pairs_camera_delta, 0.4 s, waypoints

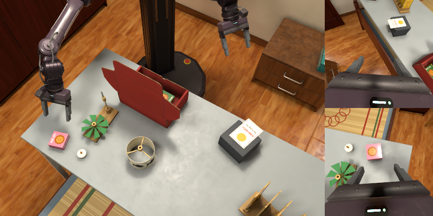R -425 30 1281, -10 84 54, -97 -21 15, 88. L 305 -243 1289, 28 89 37, -91 36 -18, 88. Base. Camera 1205, -2 -50 -87

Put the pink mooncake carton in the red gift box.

R: position x=-5 y=+31 z=-15 rotation rx=-0.2 ry=-0.3 rz=+0.0 | L: position x=+0 y=+0 z=+0 | base forward=+0 left=+0 turn_left=+0.1
